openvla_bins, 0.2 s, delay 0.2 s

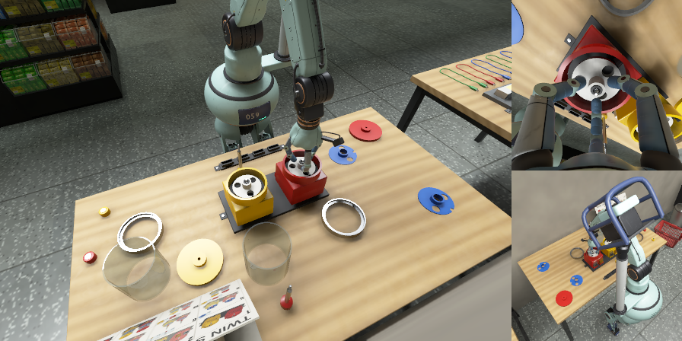R 147 -30 778, 4 64 76, -83 45 -33, 37, tips 0 -27 147, 23 13 147, -23 13 147. Base. Camera 718, -3 -65 -76

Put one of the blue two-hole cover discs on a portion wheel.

149 108 130 127 118 116 80 128 123 128 132 131 128 124 130 128 128 128 128
